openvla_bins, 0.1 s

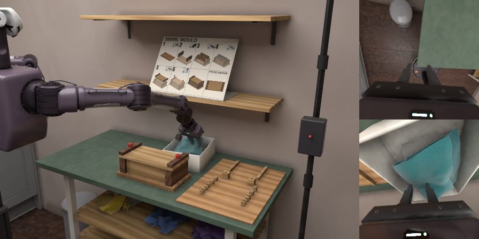R 82 116 1710, 29 66 70, -84 -18 51, 33. L -712 -16 1780, 13 96 24, 87 1 -49, 39. Base. Camera 1588, 0 -95 -30

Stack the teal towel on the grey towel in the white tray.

129 127 127 129 128 126 76 128 128 128 128 128 128 91 128 128 128
